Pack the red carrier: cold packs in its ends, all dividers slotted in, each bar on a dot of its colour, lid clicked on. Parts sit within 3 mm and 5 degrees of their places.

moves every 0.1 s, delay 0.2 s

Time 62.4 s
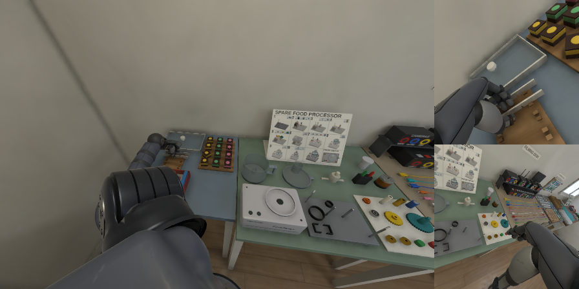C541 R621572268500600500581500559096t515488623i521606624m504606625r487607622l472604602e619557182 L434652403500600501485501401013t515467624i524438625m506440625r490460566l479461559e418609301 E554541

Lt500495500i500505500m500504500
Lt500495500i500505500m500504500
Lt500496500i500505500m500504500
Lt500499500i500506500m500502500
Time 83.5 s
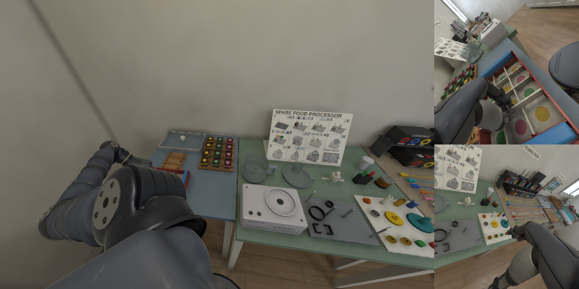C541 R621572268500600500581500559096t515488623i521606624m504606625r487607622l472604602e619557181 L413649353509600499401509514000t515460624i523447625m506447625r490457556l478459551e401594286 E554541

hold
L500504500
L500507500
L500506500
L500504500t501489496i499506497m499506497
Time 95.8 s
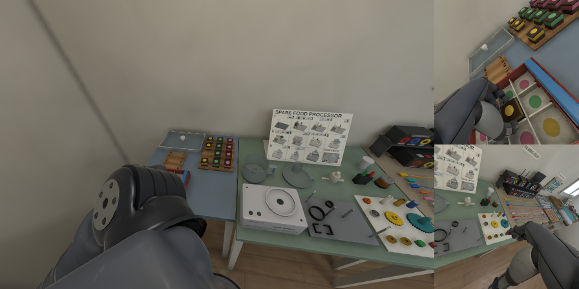C541 R621572268500600500581500559096t515488623i521606624m504606625r487607622l472604602e619557181 L432648351500600500486500401025t515481624i515425625m506457569r490459561l478460556e415606249 E554541

Lt500501500r500500502l500500502
Lr500500502
Lr500500502
L500499500l501500501
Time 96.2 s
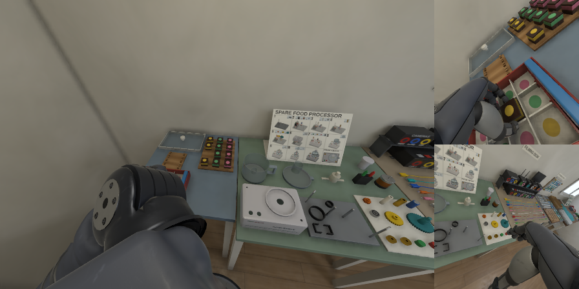C541 R621572268500600500581500559096t515488623i521606624m504606625r487607622l472604602e619557181 L432648351500600500486500401027t515482624i515424626m506457574r490459564l478461559e415606249 E554541

L500493500m500500501
L501485501t500501500i500499500
L506476507500499500500
L512472516
L521479529500499500500
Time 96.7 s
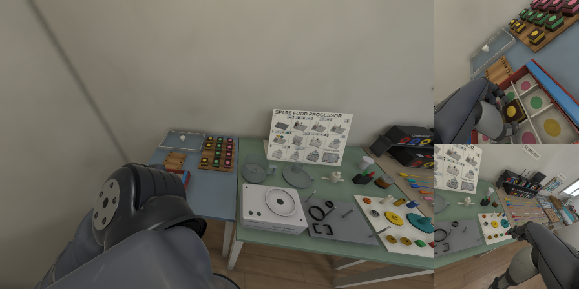C541 R621572268500600500581500559096t515488623i521606624m504606625r487607622l472604602e619557182 L432643352500600500486500401027t515482624i515424626m506457574r490459566l479461560e413605251 E554541

L528490539500498500500
L531499544
L532503544500499501500
L532503542500498500500
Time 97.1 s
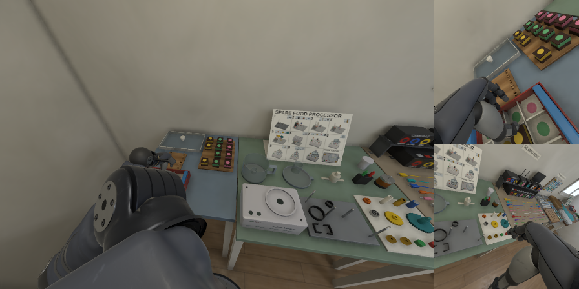C541 R621572268500600500581500559096t515488623i521606624m504606625r487607622l472604602e619557182 L441636363500600500488500401028t515483624i515423626m506457574r490459566l479461560e412608266 E554541

L532503542
L532503543501499500500
L532503543501499500500
L532504543500498500500
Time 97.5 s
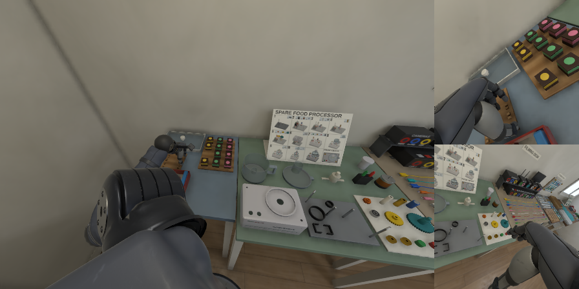C541 R621572268500600500581500559096t515488623i521606624m504606625r487607622l472604602e619557182 L457638385500600499491499400028t515483624i515423626m506457574r490459566l479461560e420612295 E554541

L532504542
L532503542501499500500
L532504542
L529505538501499500500
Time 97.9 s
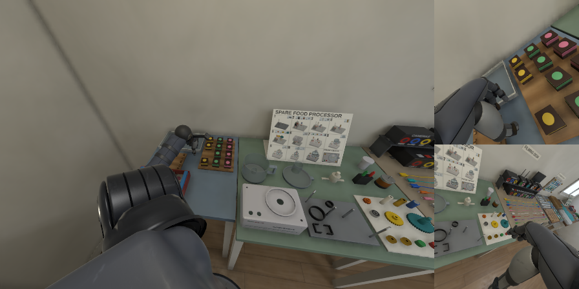C541 R621572268500600500581500559096t515488623i521606624m504606625r487607622l472604602e619557181 L471639404500600499493499400028t515483624i515423626m506457574r490459566l479461560e431611315 E554541

L525506532
L517507521501499499500
L511508512
hold
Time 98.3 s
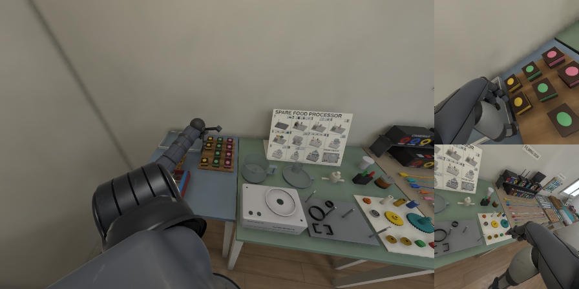C542 R621572268500600500581500559096t515488623i521606624m504606625r487607622l472604602e619557181 L482641420499600500495500400028t515483624i515423626m506457574r490459566l479461560e442608327 E554541

L501502501500500500500
L500501499
hold
hold
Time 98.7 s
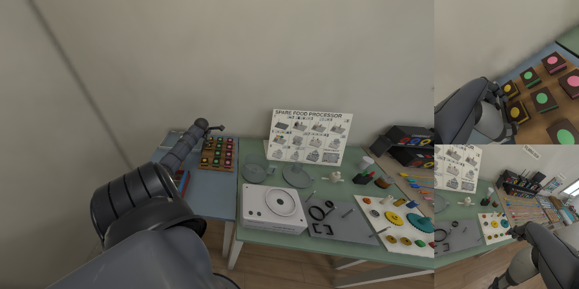C541 R621572268500600500581500559096t515488623i521606624m504606625r487607622l472604602e619557181 L484643422500600500495500400028t515483624i515423626m506457574r490459566l479461560e444608328 E554541

hold
L501506500
L501512499
L501514499
L500513500
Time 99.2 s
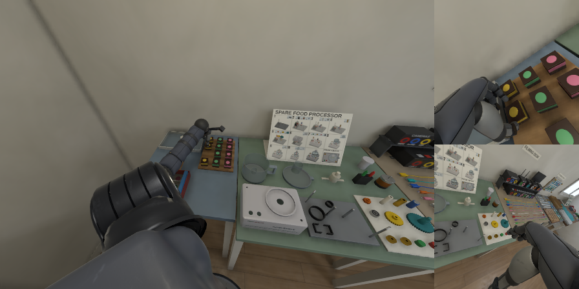C541 R621572268500600500581500559096t515488623i521606624m504606625r487607622l472604602e619557182 L484646422500600500495500400028t515483624i515423626m506457574r490459566l479461560e445608327 E554541

L500508500
hold
hold
Lt500496500i500504500
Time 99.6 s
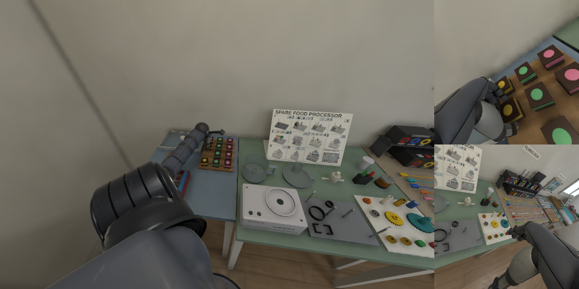C541 R621572268500600500581500559096t515488623i521606624m504606625r487607622l472604602e619557181 L484650422500600500495500400028t515483624i515423626m506457574r490459566l479461560e446609327 E554541

Lt500495500i500505500
Lt500495500i500505500
Lt500496500i500506500
Lt500498499i500504499m500500499l500500499
Lt500497499i500504499m500500497r500500498l500500498
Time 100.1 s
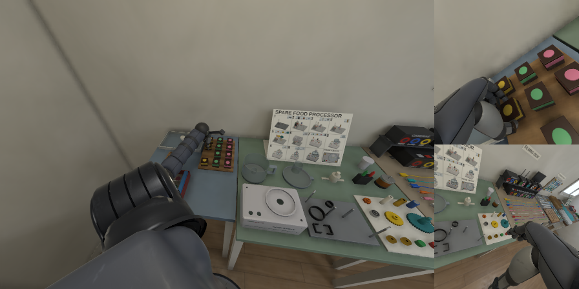C541 R621572268500600500581500559096t515488623i521606624m504606625r487607622l472604602e619557181 L484650422500600500495500400022t515479624i515427626m506457574r490459566l479461560e445609327 E554541

Lt500494499i500505499r500500497l500500497
Lm500500497
Lm500500497r500500497l500500498
hold
hold
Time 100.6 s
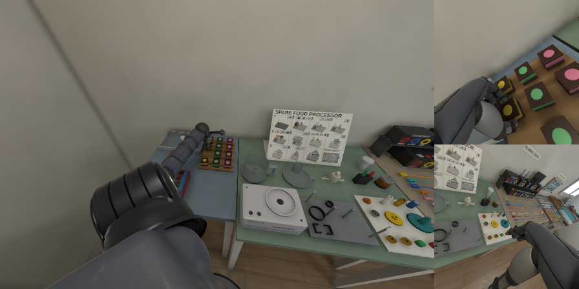C541 R621572268500600500581500559096t515488623i521606624m504606625r487607622l472604602e619557181 L484650422500600500495500400021t515478624i515428625m506457570r490459562l479461557e445609327 E554541

L500494500
L498488499
L491485491
L482485481500501500500
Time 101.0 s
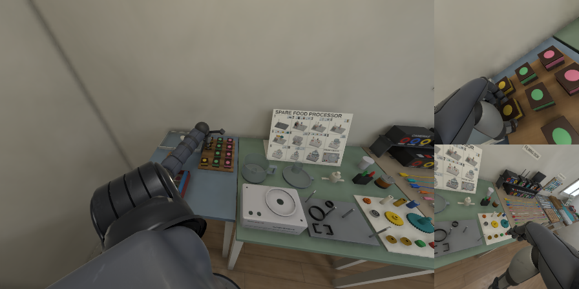C541 R621572268500600500581500559096t515488623i521606624m504606625r487607622l472604602e619557181 L484647422500600500495500400020t515477624i515429625m506457569r490459561l479461556e445609327 E554541

L473488472
L467492466500501500500
L465495463500501500500t500497500m500499499l500499499
L465496463500501500500e468501463
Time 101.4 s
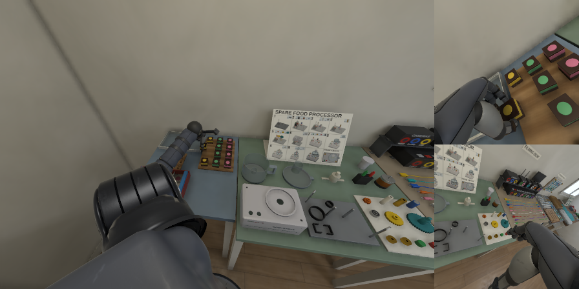C541 R621572268500600500581500559096t515488623i521606624m504606625r487607622l472604602e619557181 L475643412500600500494500400020t515477624i515429625m506457569r490459561l479461556e437610321 E554541

L466496464499501500500
L466496464499501500500t500496499i501505499
L465496463500501500500
L465496463500501500500
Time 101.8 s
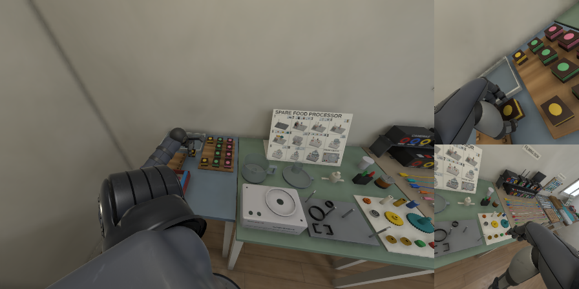C541 R621572268500600500581500559096t515488623i521606624m504606625r487607622l472604602e619557181 L458640394500600500492500400020t515477624i515429625m506456568r490459561l478460555e420611300 E554541

L465496464499501500500
L465496464499502500500
L465496464
L465496464
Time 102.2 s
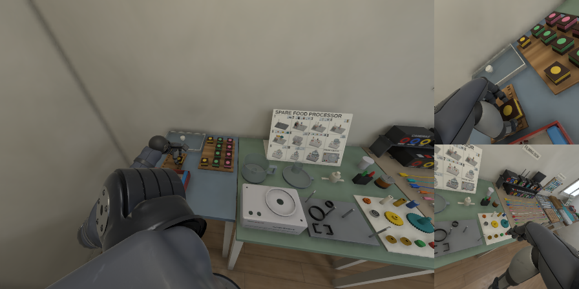C541 R621572268500600500581500559096t515488623i521606624m504606625r487607622l472604602e619557182 L444639380500600500491500400020t515477624i515430625m506456568r490459561l478460555e414610285 E554541

L466496464500501500500
L467497464
L470498468499501500500
L475500474
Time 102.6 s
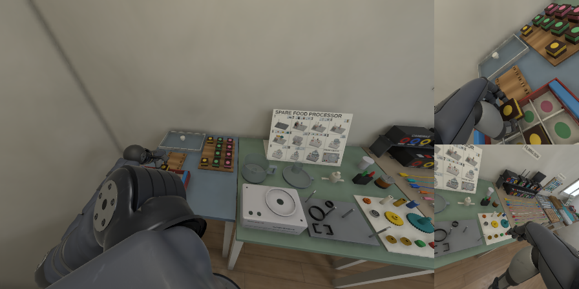C541 R621572268500600500581500559096t515488623i521606624m504606625r487607622l472604602e619557182 L427637361500600501489501401020t515477624i515430625m506456568r490459561l478460555e409603260 E554541

L482503482
L489505489
L495504495
L499501499
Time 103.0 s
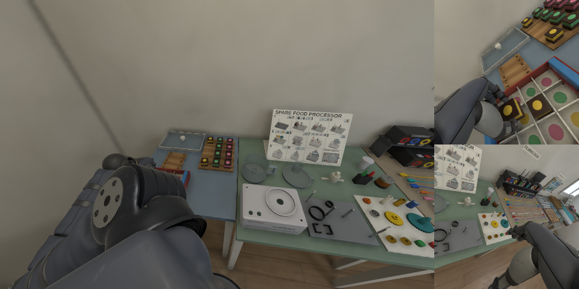C541 R621572268500600500581500559096t515488623i521606624m504606625r487607622l472604602e619557182 L419638353500600500488500401020t515477624i515430625m506456568r490459561l478460555e409599250 E554541

hold
hold
L501508500500501500500
L502515500
L502518500
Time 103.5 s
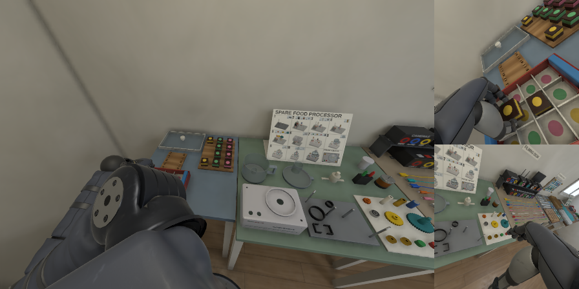C541 R621572268500600500581500559096t515488623i521606624m504606625r487607622l472604602e619557181 L418638352500600500488500401020t515477624i515430625m506456568r490459561l478460555e409599250 E554541

L501517501
L500514500
L500510500i500503500
Lt500499500i500501500
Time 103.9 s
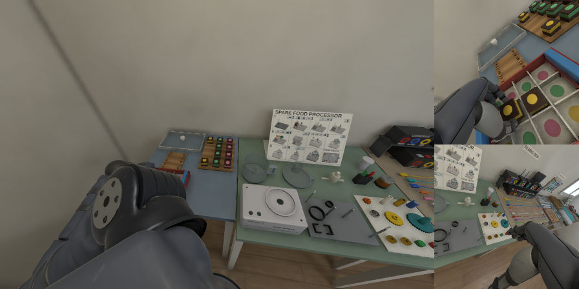C541 R621572268500600500581500559096t515488623i521606624m504606625r487607622l472604602e619557181 L419646353500600500487500401020t515477624i515430625m506456568r490459561l478460555e411602250 E554541

L500501500t500501500i500499500
Lt500503500i500498500
Lt500504500i500497500
hold
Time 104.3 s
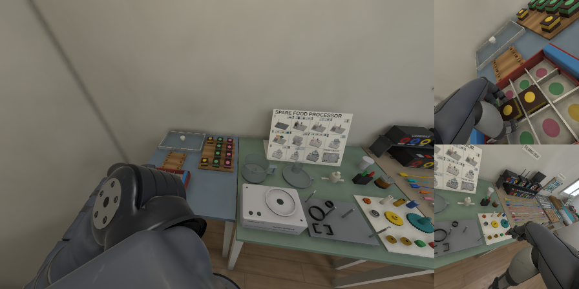C541 R621572268500600500581500559096t515488623i521606624m504606625r487607622l472604602e619557181 L419648353500600500487500401021t515478624i515429625m506456568r490459561l478460555e412603250 E554541

Li500498500m500500501r500500501l500500501
Lm500500503r500500502l500501502
Li500499500m500501504l501501503
Li500499500m500501504r500500502
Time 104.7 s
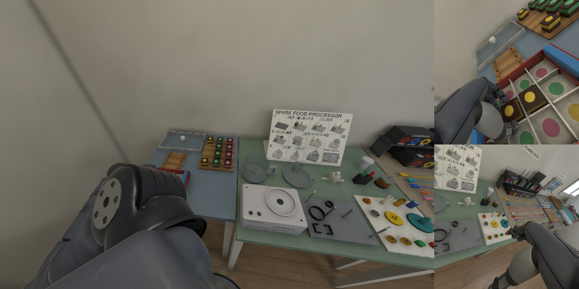C541 R621572268500600500581500559096t515488623i521606624m504606625r487607622l472604602e619557181 L419648353500600500488500401026t515481624i515426625m506456569r491459562l478460556e412603250 E554541

Lm500500503r500500502l500500502
Ll500500502
Lr499500502
L500499500m500500501
L500493500
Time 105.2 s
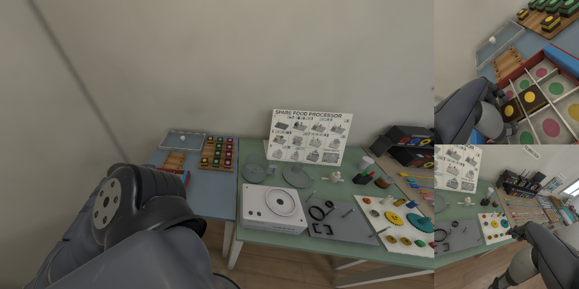C541 R621572268500600500581500559096t515488623i521606624m504606625r487607622l472604602e619557181 L419648353500600500487500401026t515482624i515425625m506456574r490459565l479461559e412603250 E554541

L501484500t500501500i500499500r500500501
L507476504500501500500
L514472511
L525478521500501500500
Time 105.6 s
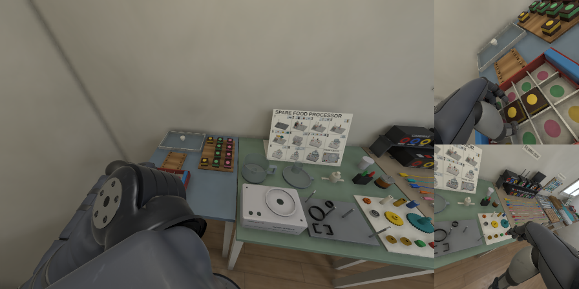C541 R621572268500600500581500559096t515488623i521606624m504606625r487607622l472604602e619557182 L420642353500600500487500401027t515482624i515424625m506456574r490460566l479461560e410601251 E554541

L534488529500501500500
L538497532
L540501533500501500500
L540502532
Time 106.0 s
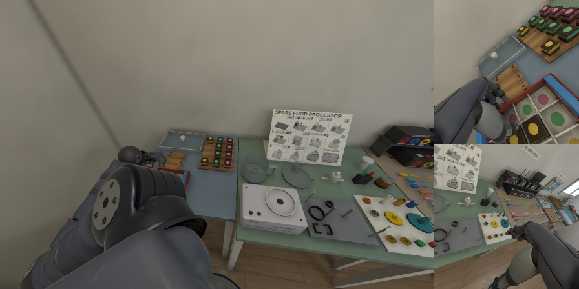C541 R621572268500600500581500559096t515488623i521606624m504606625r487607622l472604602e619557181 L434636365500600500486500401027t515482624i515424625m506456574r490460566l479461560e408604266 E554541

L540503532500501500500
L540503532
L540503532501501500500
L539503532501502500500
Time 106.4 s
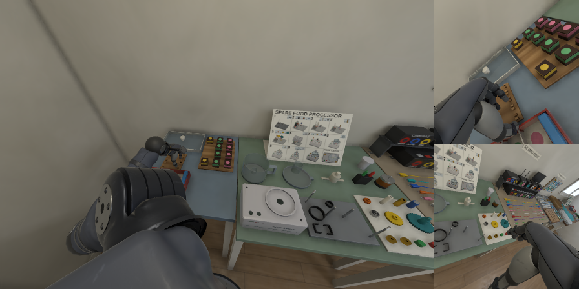C541 R621572268500600500581500559096t515488623i521606624m504606625r487607622l472604602e619557182 L452637379500600499484499401027t515482624i515424625m506456574r490460566l479461560e413609286 E554541

L539503532
L539503532
L540503532500501500500
L540503532
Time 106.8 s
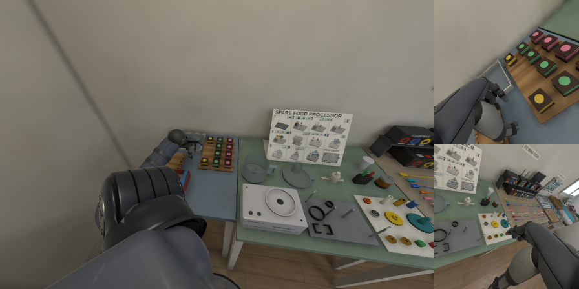C541 R621572268500600500581500559096t515488623i521606624m504606625r487607622l472604602e619557181 L467638392500600500483500402027t515482624i515424625m506456574r490460566l479461560e419610300 E554541

L539503532501501500500
L540503532
L539503531501501499500
L535504527
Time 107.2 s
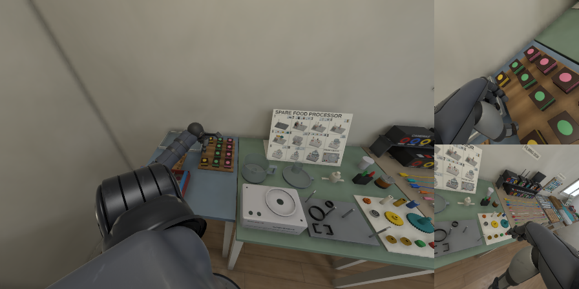C541 R621572268500600500581500559096t515488623i521606624m504606625r487607622l472604602e619557181 L484640407499600500481500402027t515482624i515424625m506456574r490460566l479461560e431609318 E554541

L529506522500501499500
L520507515
L512506509
L506504503501501500500
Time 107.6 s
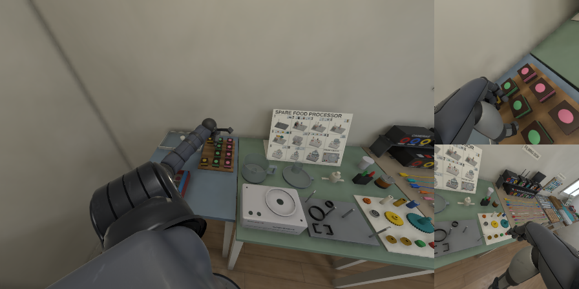C541 R621572268500600500581500559096t515488623i521606624m504606625r487607622l472604602e619557181 L498642418500600499480499402027t515482624i515424625m506456574r490460566l479461560e446607329 E554541

hold
hold
L499500500
L499501500
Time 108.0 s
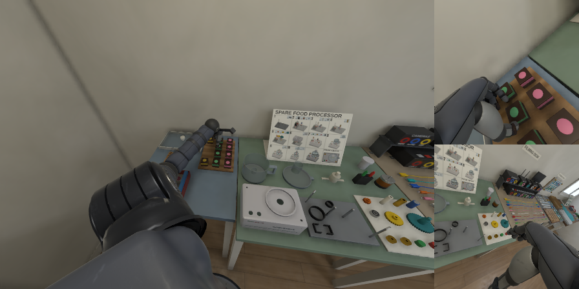C541 R621572268500600500581500559096t515488623i521606624m504606625r487607622l472604602e619557181 L501643420500600500479500402027t515482624i515424625m506456574r490460566l479461560e449607331 E554541

L500506500
L500512501
L500514501
L500513500
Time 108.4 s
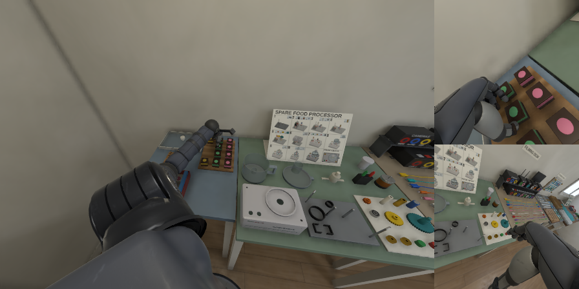C541 R621572268500600500581500559096t515488623i521606624m504606625r487607622l472604602e619557181 L501645420500600500479500402027t515482624i515424625m506456574r490460566l479461560e449607331 E554541

L500508499
hold
L500500500
Lt500496500i500504500
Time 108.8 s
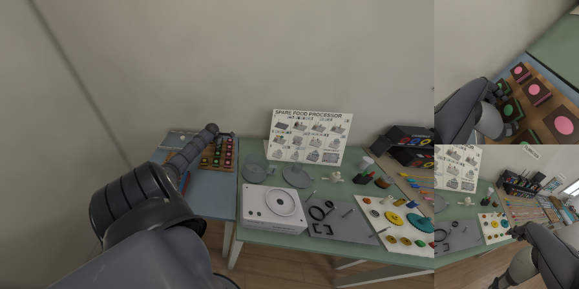C541 R621572268500600500581500559096t515488623i521606624m504606625r487607622l472604602e619557181 L501650420500600500479500402027t515482624i515424625m506456574r490460566l479461560e450608330 E554541

Lt500495500i500505500
Li500505500
Lt500501500i500502500
Lt500497499i500504499m500500499r500500499l500500499
Lm500500497r500500497l500500497
Lt500495499i500504499
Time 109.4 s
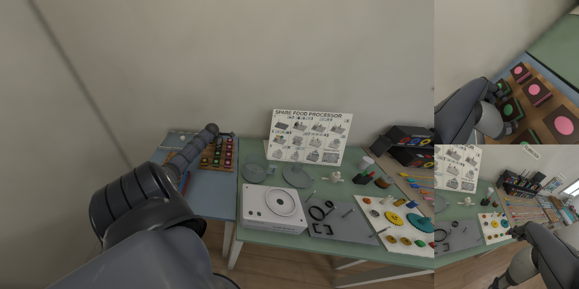C541 R621572268500600500581500559096t515488623i521606624m504606625r487607622l472604602e619557181 L501650420500600500479500402024t515480624i515427626m506456574r490460566l479461560e450608330 E554541

Lm500500497r500500497
Lm500500497r500499497l501499498
Lt501496500m500500497
hold
L500498500
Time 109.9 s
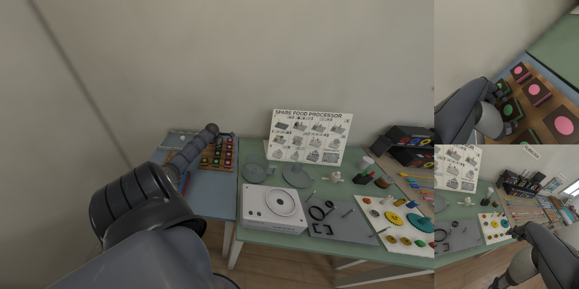C541 R621572268500600500581500559096t515488623i521606624m504606625r487607622l472604602e619557181 L501650420500600500479500402022t515479624i515428625m506456570r490459562l479460556e450608330 E554541

L500493500
L499487499
L496479495500499500500
L490475488
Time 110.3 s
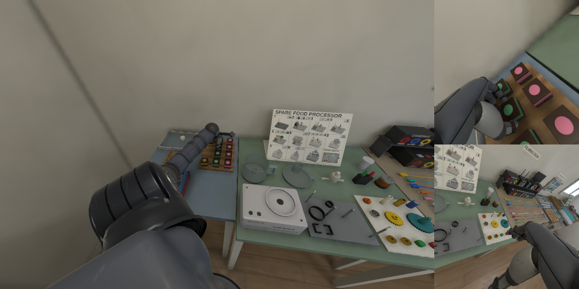C541 R621572268500600500581500559096t515488623i521606624m504606625r487607622l472604602e619557181 L501648420500600500479500402022t515479624i515428625m506456568r490459561l479460555e450608330 E554541

L482477477500499500500
L474484467499498500500
L469492462
L468497461500499500500
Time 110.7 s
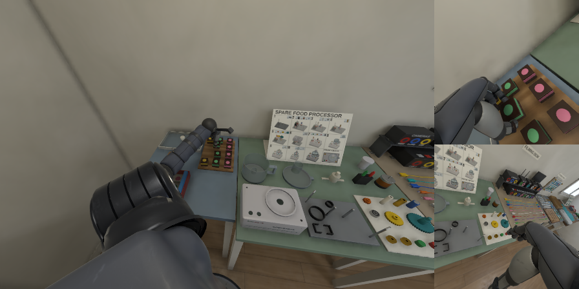C541 R621572268500600500581500559096t515488623i521606624m504606625r487607622l472604602e619557181 L495638412500600500481500402022t515479624i515428625m506456568r490459561l479460555e439608325 E554541

L469499461500499500500t499496500i501504500
L469499461499499500500
L468500461499499500500
L468500461
